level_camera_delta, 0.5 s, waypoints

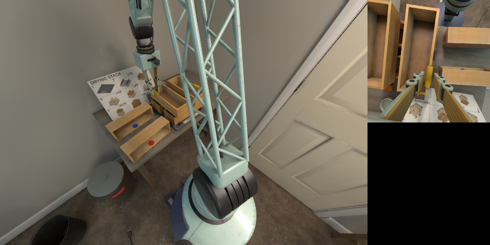R -196 484 701, 0 100 0, -73 0 -69, 32. Base. Camera 690, 0 76 65, 100 0 0

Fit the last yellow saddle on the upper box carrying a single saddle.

R567472542499500500504 B500500500
